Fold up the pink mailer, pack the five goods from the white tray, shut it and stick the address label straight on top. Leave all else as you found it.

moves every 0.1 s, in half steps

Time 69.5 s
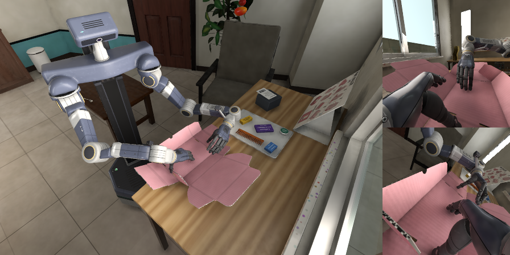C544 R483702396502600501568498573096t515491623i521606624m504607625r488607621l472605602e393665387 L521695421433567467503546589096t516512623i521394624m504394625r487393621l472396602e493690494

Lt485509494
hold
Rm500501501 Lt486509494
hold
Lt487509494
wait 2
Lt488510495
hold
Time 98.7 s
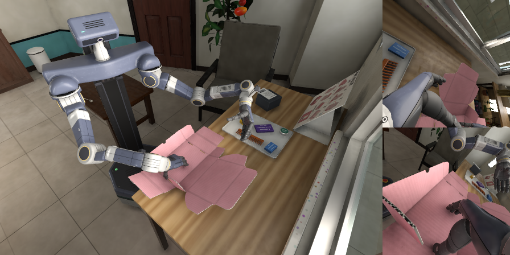C544 R476702386501600500560499580092t517499624i521606624m504607625r488607621l472605602e390663384 L553662417427520434437443552096t515513623i521394624m504394625r487393621l472396602e509670495

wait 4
Rm499499501
R492522494501500502500 L498498501 B499501498
R494522493 L499498502500498500500 B498504495
R496522493501498504500 L500500506500496500500 B496507491
R500522492501496504500 L501500510500496500500 B495509488
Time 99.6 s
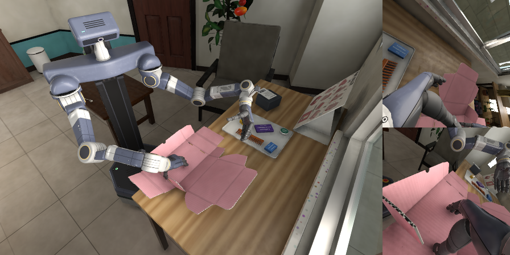C544 R476702386501600500560499580092t517500624i521606624m504607625r488607621l472605602e391663386 L553662417427520434437443552096t515513623i521394624m504394625r487393621l472396602e510671496

R500522492501494502500 L499500513500494500500 B494510486
R499522490501494502500 L499500513500494500500 B494511485
R499522490501496502500 L499498511500494500500 B494511485
R499522490501496502500 L498498509e496504516 B494510486
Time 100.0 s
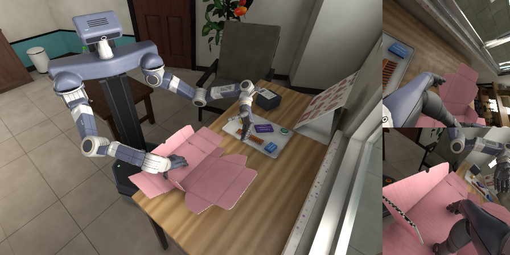C544 R476702386501600500560499580092t517499624i521606624m504607625r488607621l472605602e393660392 L553662417427519434437443552096t515513623i521394624m504394625r487393621l472396602e512673497

R497522490 L498500507500496500500 B495509489
R494522491501498502500 L499498504 B496506492
L498500501 B498503495
hold
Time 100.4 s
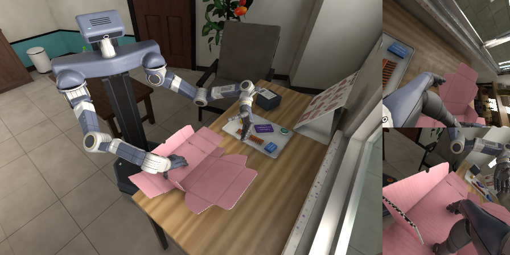C544 R476702386501600500560499580092t517499624i521606624m504606625r488607621l472605602e394658395 L553662417427519434438442553096t515513623i521394624m504394625r487393621l472396602e513673499

R490522494
hold
hold
R498500501500500500500
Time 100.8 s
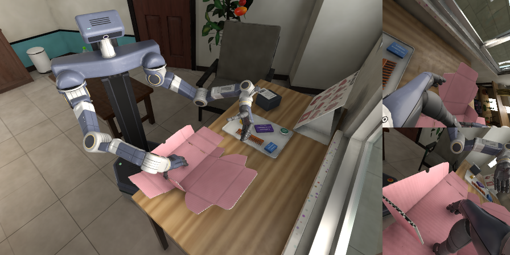C544 R476702386501600500560499580092t517500624i521606624m504607625r488607621l472605602e394658395 L553662417427519435438443553096t515513623i521394624m504394625r487393621l472396602e513673499

hold
Rm500499500
hold
hold
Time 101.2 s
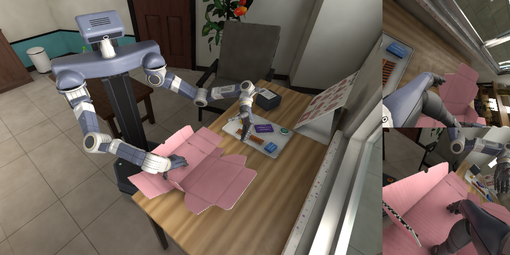C544 R476702386501600500560499580096t518495623i521606624m503605626r488607621l472605602e394658395 L553662416427519435438442553096t515513623i521394624m504394625r487393621l472396602e513673499

hold
Rt500497499m501501499
hold
hold
Rt499499500
Rt499499500
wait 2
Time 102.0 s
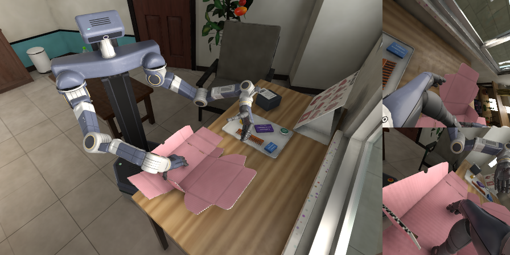C544 R476702386501600500560499580096t518493623i521606624m504606625r488607621l472605602e394658395 L553662417427519435438442553096t515513623i521394624m504394625r487393621l472396602e513674499

Rt499499500
hold
hold
Rt498499500
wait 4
Rt498499499
hold
hold
Rm500500501
hold
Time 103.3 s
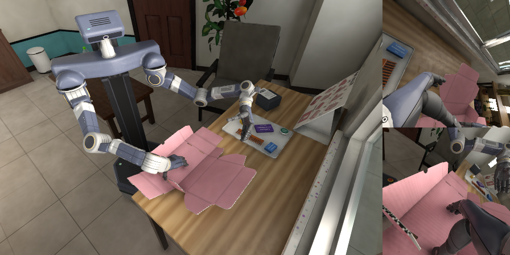C544 R476702386501600500560499580096t516492622i521606624m504606625r488607621l472605602e394658395 L553662417427519435438442553096t515513623i521394624m504394625r487393621l472396602e513674499

hold
Rt499498501
Rt499498500
Rt499499500
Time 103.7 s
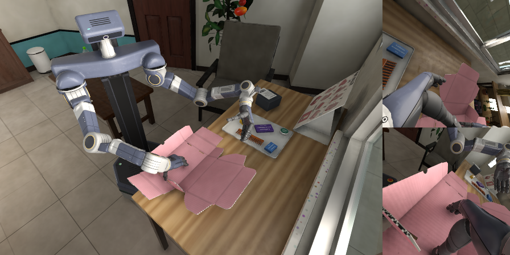C544 R476702386501600500560499580096t515492623i521606624m504606626r488607621l472605602e394658395 L553662417427519435438442553096t515513623i521394624m504394625r487393621l472396602e513674499

hold
Rt500501500
Rt500501501
Rm499500499
Rt501500500
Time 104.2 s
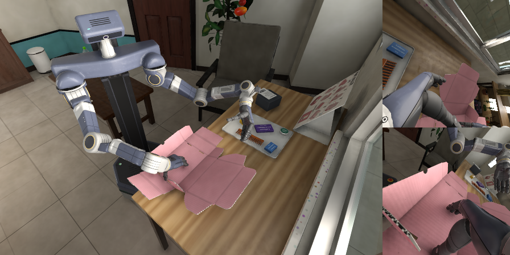C544 R476702386501600500560499580096t515492624i521606624m504606625r488607621l472605602e394658395 L553662417427519435438442553096t515513623i521394624m504394625r487393621l472396602e513674499

hold
hold
Rt500501500
Rm501500501
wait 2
Rt500498500
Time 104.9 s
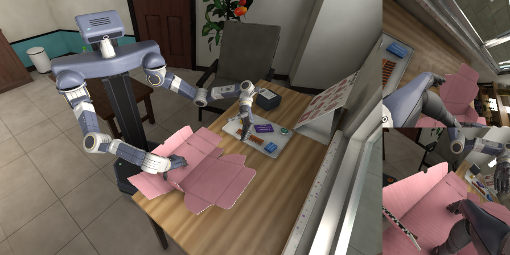C544 R476702386501600500560499580096t515493623i521606624m504607625r488607621l472605602e394658395 L553662417427519435438442553096t515513623i521394624m504394625r487393621l472396602e513674499

hold
Rt500497500
R496496501t500497500 L503516495501502498500
R496488501t500496499 L511550489505506495500
R499482504500502500500 L517568485507508494500
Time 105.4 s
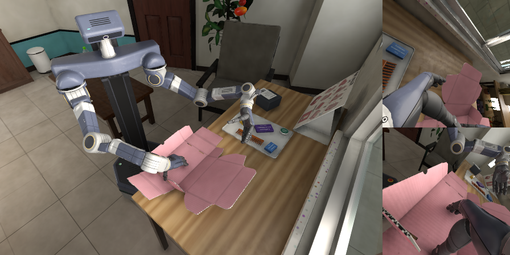C544 R476701386501600500560499580096t515490623i521606624m504607626r488607621l472605602e394658395 L555667415426522437438443553096t515513623i521394624m504394625r487393621l472396602e513673498

R503484512500506500500t500498500 L515568486505508495500
R507490525500510500500 L508554492503504497500
R512498538500516500500 L501540496
R514502544500520500500 L495530497
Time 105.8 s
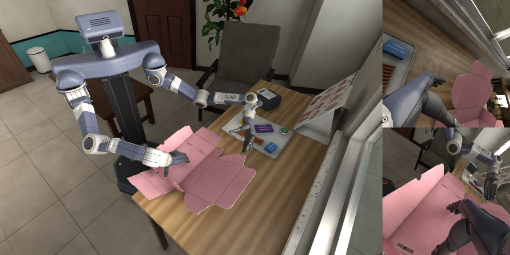C544 R478699391501600500567499575096t515488623i521606624m504607626r488607621l472605602e392661395 L557680413424525440439442554096t515513623i521394624m504394625r487393621l472396602e513673495

R514504544502518499500 L490524494
R509508533502512499500 L481516482
R502514516500506500500 L469506469
R499518502 L463500460
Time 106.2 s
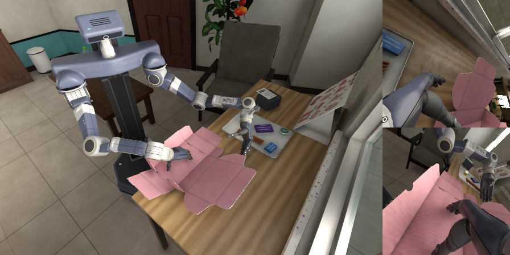C544 R481701398500600501574499568096t515488623i521606624m504607626r488607621l472605602e390665396 L554684409424525440438443554096t515513623i521394624m504394625r487393621l472396602e511677494

R496520499 L460498459e491512490
R496518501m499500500 L469496467
L486500485
hold
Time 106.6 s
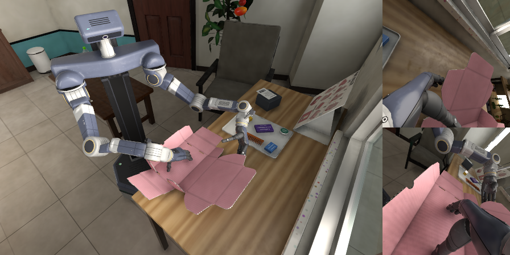C544 R481702398503600501574497567096t515487623i521606624m504607625r488607621l472605602e390666396 L547684402424525440438443554096t515513623i521394624m504394625r487393621l472396602e509679492

hold
R496516499497500505500m499500501
hold
hold
L501496502
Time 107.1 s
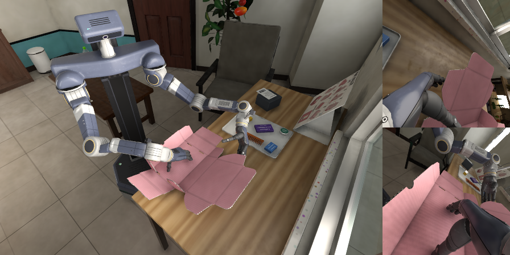C544 R481702398502600501574497568096t515487623i521606624m505606625r488607621l472605602e390666396 L548684403424525440438443554096t515513623i521394624m504394625r487393621l472396602e509679492

Rt501502501
Rm498500502
hold
hold
L488484509495504503500
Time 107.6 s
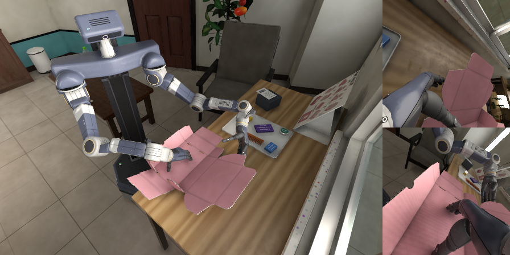C544 R481702398503600501574497568096t515488623i521606624m504607625r488607621l472605602e390666396 L548684403424525440438443554096t515513623i521394624m504394625r487393621l472396602e509679492

R496518499497498505500 L478468520489506507500
L477462523487504507500
R495518497499500504500m498499501 L475466521487506507500
Rt500501500 L475478521477512500500
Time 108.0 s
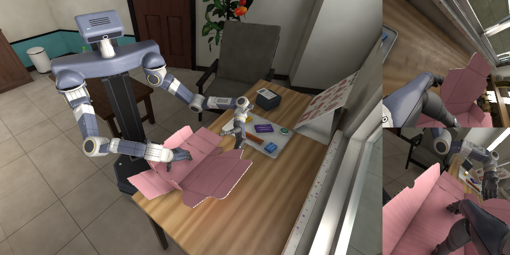C544 R480702398503600502573496568096t516488623i521606624m504607625r488607621l472605602e390666396 L543676407421516441444444561096t515513623i521394624m504394625r487393621l472396602e507682495

L473492524467518492500
L471500524464522489500
L471502524463524485500
L470504520465522478500
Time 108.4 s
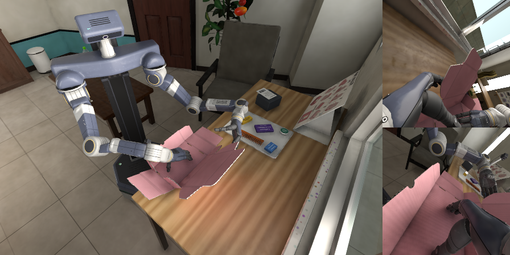C544 R480702398503600502573497568096t516487623i521606624m504607625r488607621l472605602e390666396 L537675413413508451451468581096t515513623i521394624m504394625r487393621l472396602e503687495

Rt499502501 L468506519470518471500
Rm498498501 L466508519475518467500
L468508519476516465500e490510509
Rt499503500 L471514514476516465500
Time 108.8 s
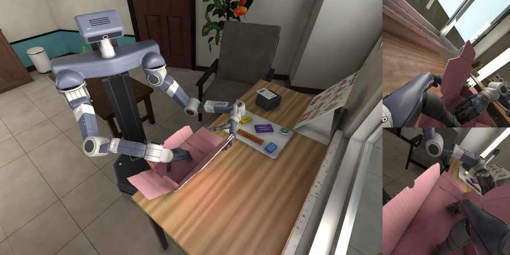C544 R480702398503600502573497568096t515488623i521606624m504607625r488607621l472605602e390666396 L530678418411520460459498591096t515513623i521394624m504394625r487393621l472396602e499690496

L472518512476518463500
L473520509476518463500
Rt500503501 L475520509478516462500
Rt500504501 L479522506480518462500
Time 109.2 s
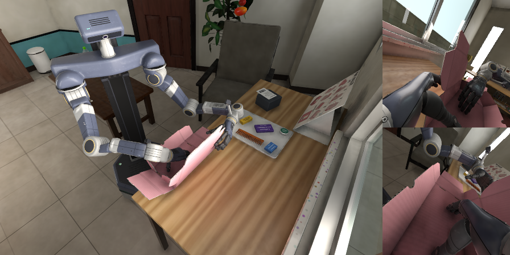C544 R480702398503600502573497568096t515488622i521606624m504607625r488607621l472605602e390666396 L525682420413536465472522593096t515513623i521394624m504394625r487393621l472396602e497692496

Rt500505501 L482524503480518462500
Rm499497501 L485524500482518461500
L485526498482518463500
L488526495483516465500i500502501
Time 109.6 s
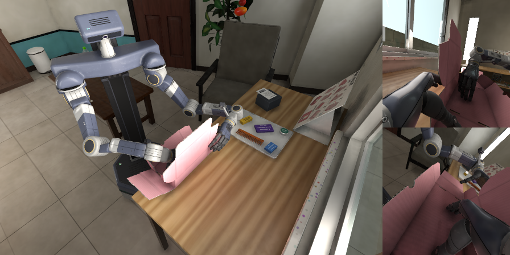C544 R480702397502600502573497568096t515489623i521606624m504608625r488607621l472605602e390666396 L522689421424558470497543590096t515513623i521393624m504394625r487393621l472396602e497692495

Rm498495501 L490526494486514471500
L492524494493508483500
L495522495i501503501
Rm498494501 L495522497
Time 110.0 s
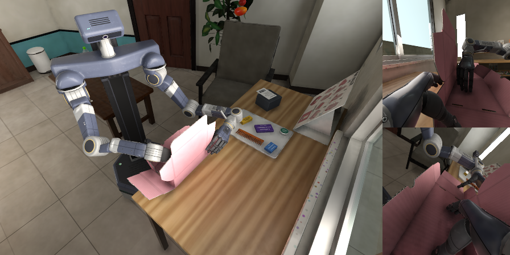C544 R480702397502600501573497568096t515489623i521606624m504608625r488607621l472605602e390666396 L521694420431566470508549587096t515513623i520393624m504394625r487393621l472396602e497692494

Rm498494502 L495520497i501504502
L496516499t498500500
Rm499493502 L494516500500500500500
Lt495501500i501503501
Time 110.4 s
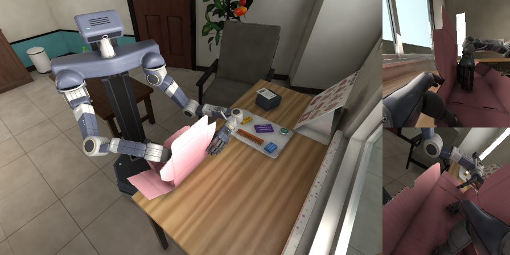C544 R480702397502600501573497568096t515489623i521606624m504608625r488607621l472605602e390666396 L521696419431566471509548587096t519512623i521395624m504394625r487393621l472396602e497691494

Lt494501500
Rm499493502 Lt493501499
Rm499492502 Lt492501499
L492512500496500501500t491501499
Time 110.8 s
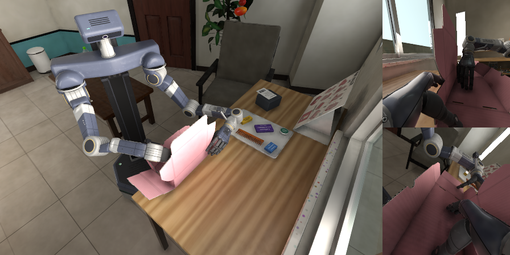C544 R480702397502600501573497568096t515489623i521606624m504608625r488607621l472605602e390666396 L521696419431567471509547588096t519511623i521395625m504394625r487393621l472396602e497691494

hold
Lt490501498
Rm499491502 Lt490501498i502501500
Lt489501498i502500500
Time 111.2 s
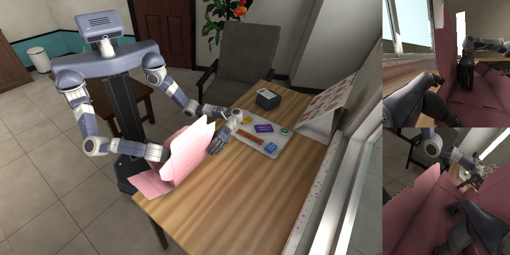C544 R480702397502600501573497568096t515489623i521606624m504608625r488607621l472605602e390666396 L521696419431567471509547588096t518512623i521396625m504394625r487393621l472396602e497691494

Lt493502499
Lt489501498
Rm499490502 Lt492502498
Lt490502498i501499500
Lt486502498i501499500
Lt488502498
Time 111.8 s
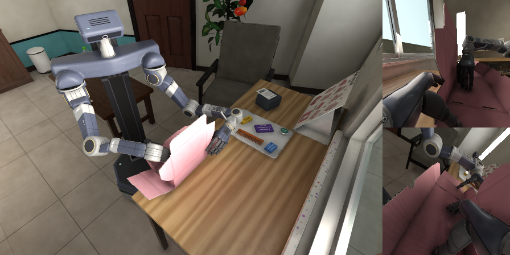C544 R480702398503600501573497568096t515489623i521606624m504607625r488607621l472605602e390666396 L521696420431567471509547588096t518512623i521395624m504394625r487393621l472396602e497691494

Rm499490502 Lt490503498i501499500
Lt492503498
Rm499489502 L495514497t494504498
Lt495504498
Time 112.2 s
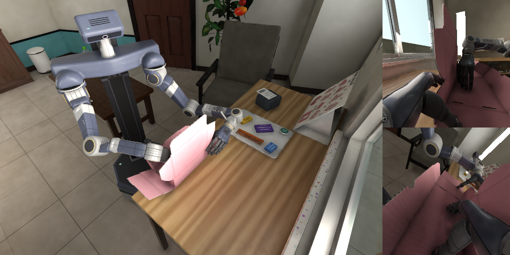C544 R480702398503600502573497568096t515489623i521606624m504607625r488607621l472605602e390666396 L521696419431567472509547588096t519512623i521394624m504394625r487393621l472396602e497691494

Lt496504498
hold
Lt492504497
hold
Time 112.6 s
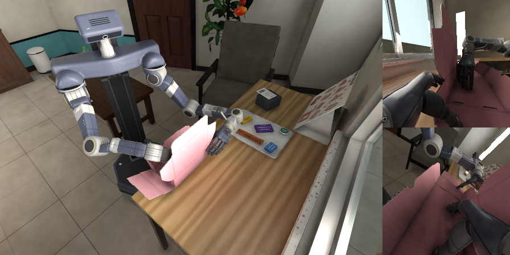C544 R480702398503600502573497568096t515489623i521606624m504607625r488607621l472605602e390666396 L521696419432567471510547588096t520512623i521393624m504394625r487393621l472396602e498691494

Rm500489502 Lt492505497
Rm500488502 Lt492506497
hold
Lt492505497i501501501
hold
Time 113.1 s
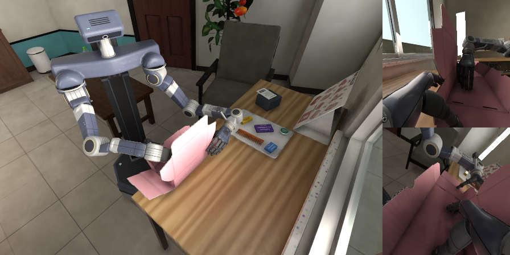C544 R480702398503600502573497568096t515489623i521606624m504607625r488607621l472605602e390666396 L521696419431567471509547588096t520512622i521393624m504394625r487393621l472396602e497691494

Rt499503500
Rm499488502
Li501501501
Rt499504501
Rt499505501m499488502
hold
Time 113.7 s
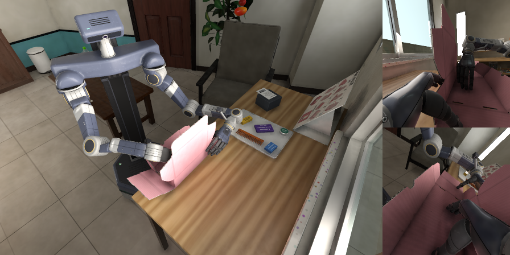C544 R481702398503600502573497568096t515488622i521606624m504606625r488607621l472605602e390666396 L521696419431567471509547588096t520512622i521393624m504394625r487393621l472396602e497691494

Li501502501
hold
hold
Rm500488502
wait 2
Lt492505498i501503501
hold
R495512497
R495474497 Lt492505497
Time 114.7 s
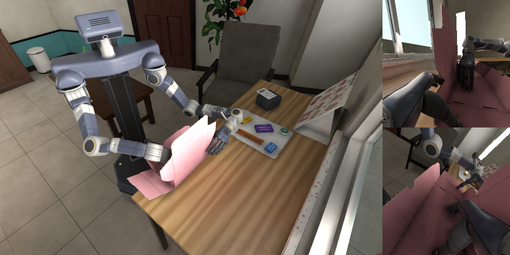C544 R480702398502600502573497568096t515491623i521606624m504602626r488607621l472605602e390666396 L521696419431567471509547588096t520513622i521394624m504394625r487393621l472396602e497691494

R495428497t500504501e506460484
R498394501t500498501m500503500e511442480 Lt491505497
R497386503t501496500m500510498 L493510504
R496390501t501496500m500510498 Li500502500
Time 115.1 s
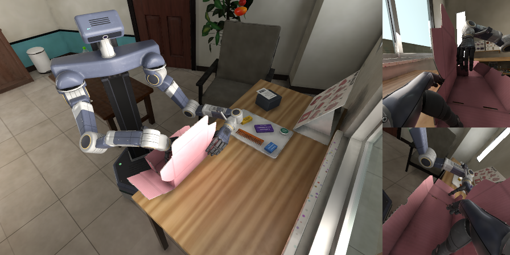C544 R480679397501600501573498568096t515489623i521606624m504602626r488607621l472605602e392656393 L521696419431567471509547588096t520513622i521394624m504394625r487393621l472396602e497691494

R491398498502502501500
R466424482507514502500t500499500
R437452465515528502500
R410478449521538503500e412530465 Lt491506497i500503501
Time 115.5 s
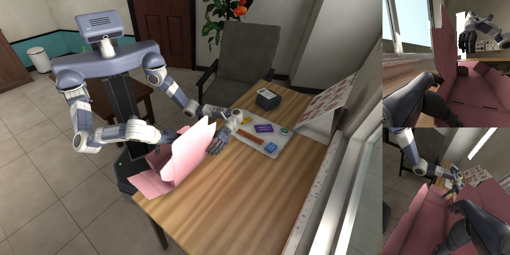C544 R470664392501600509583494556096t515488623i521606624m504606625r488607621l472605602e388650389 L521696419431567472509547588096t520513622i521395624m504394625r487393621l472396602e497691494

R395494441523544502500e397542469 Li500505502
R391502440526546504500e396552484 Li501506502
R389502440528546503500e401546493 Li501507502
R389502440526546504500e403540501 Li501507502
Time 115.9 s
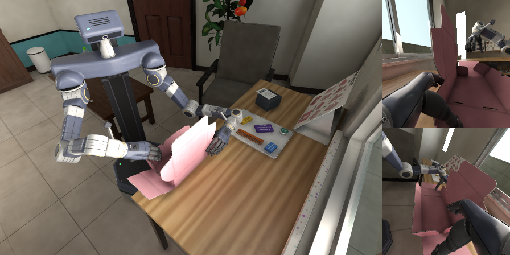C544 R446664379506596527597488522096t515488623i521606624m504606625r488607621l472605602e364661385 L521696419431567471509547588096t520513622i520396624m504394625r487393621l472396602e497692494

R389502440526546504500e411534507 Li501508502
R392502442526546505500 Li501509502
R396506443526546504500
R417526452527546499500 Li501510503
